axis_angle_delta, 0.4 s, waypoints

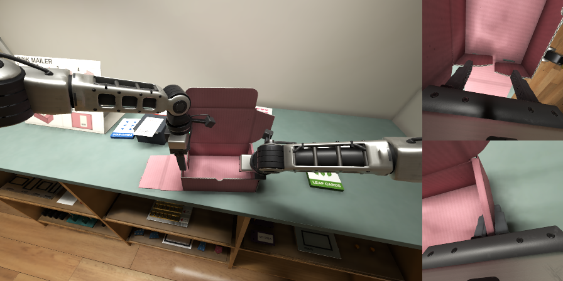R 493 -115 823, 53 2 -85, 1 -100 -1, 10. L 481 112 879, 1 -1 -100, -100 0 -1, 75. Base. Head 3 43. Camera 117 5 1299, 73 4 -68, 6 -100 0

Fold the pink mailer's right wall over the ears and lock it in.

right position: 1.1 -0.1 0.8; rotation: -0.18 -0.12 0.98 1.6; gripper: 2.1
left position: -0.4 0.2 -1.6; rotation: 0.41 0.86 0.29 0.5; gripper: 7.6
base: 0.0 0.0 0.0
